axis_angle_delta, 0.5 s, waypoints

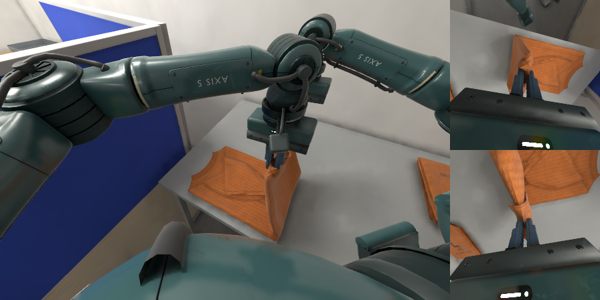R 436 -322 280, -7 -7 -100, 72 69 -10, 8. L 304 -187 278, -7 -7 -100, 71 70 -10, 8. Base. Head -15 46. Camera 107 -21 565, 67 -18 -72, -26 -97 0

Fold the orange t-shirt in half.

right position: 2.2 2.2 -1.4; rotation: -0.74 0.68 -0.01 2.2; gripper: 0.5
left position: 2.1 2.1 -1.3; rotation: -0.73 0.69 -0.01 1.9; gripper: 0.8
base: 0.0 0.0 0.0
